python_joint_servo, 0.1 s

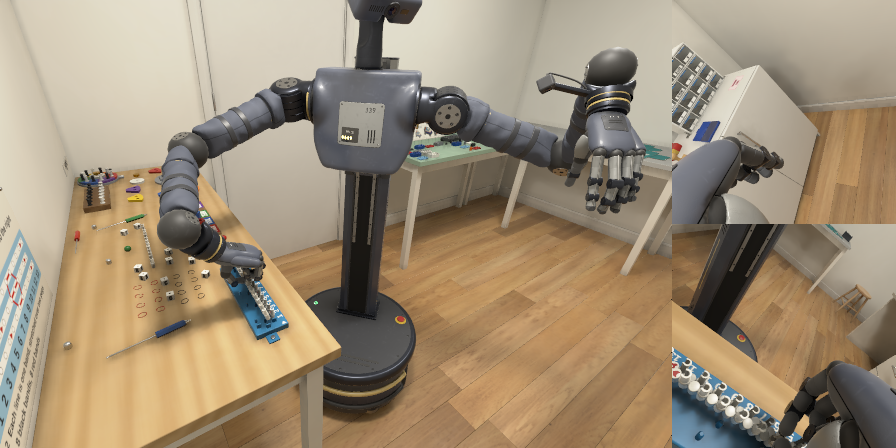R joints 68 35 -82 70 115 -92 -106, 490 -174 49, -8 3 -100, -74 67 8, 0, tips 18 36 106, 19 53 107, 7 44 65, -10 43 57, -22 41 52. L joints -9 70 49 121 79 -98 16, 390 459 320, 0 0 -100, -100 0 0, 96, tips 15 12 123, 21 -106 124, 4 -106 125, -13 -107 122, -28 -104 102. Torso joints 660. Base. Camera 1032 164 530, -86 -21 -47, -25 97 3
right.servo_j([1.187, 0.610, -1.434, 1.217, 2.004, -1.600, -1.850])
right.gripper.move(0.000)
right.move_thumb(0.018, 0.036, 0.106)
right.move_index(0.019, 0.053, 0.107)
right.move_middle(0.007, 0.044, 0.065)
right.move_ring(-0.010, 0.043, 0.057)
right.move_little(-0.022, 0.041, 0.052)
left.servo_j([-0.153, 1.228, 0.848, 2.119, 1.379, -1.710, 0.282])
left.gripper.move(0.096)
left.move_thumb(0.015, 0.012, 0.123)
left.move_index(0.021, -0.106, 0.124)
left.move_middle(0.004, -0.106, 0.125)
left.move_ring(-0.013, -0.107, 0.122)
left.move_little(-0.028, -0.104, 0.102)
torso.move(0.660)
base.move(0.000, 0.000, 0.000)

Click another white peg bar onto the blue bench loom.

right.servo_j([1.217, 0.624, -1.474, 1.263, 1.989, -1.560, -1.823])
right.move_thumb(0.018, 0.039, 0.104)
right.move_index(0.020, 0.050, 0.105)
right.move_middle(0.007, 0.045, 0.065)
right.move_little(-0.021, 0.040, 0.052)
left.servo_j([-0.152, 1.230, 0.849, 2.118, 1.380, -1.710, 0.283])
base.move(0.000, 0.000, -0.001)
